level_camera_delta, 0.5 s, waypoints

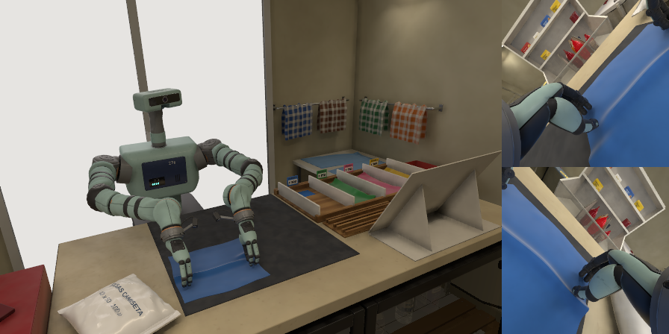R -209 579 797, 4 99 -13, 38 -13 -91, 19, tips 13 24 105, 18 56 105, 3 55 105. L -30 579 881, 5 99 -13, -38 14 91, 19, tips 13 -24 105, 18 -56 105, 3 -56 105. Base. Camera 589, -2 31 95, 100 5 0

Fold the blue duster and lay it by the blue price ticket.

R497502508500500500507t499492500i500500501m500500500 L496502509500500501511t499511501i500501501m500500500
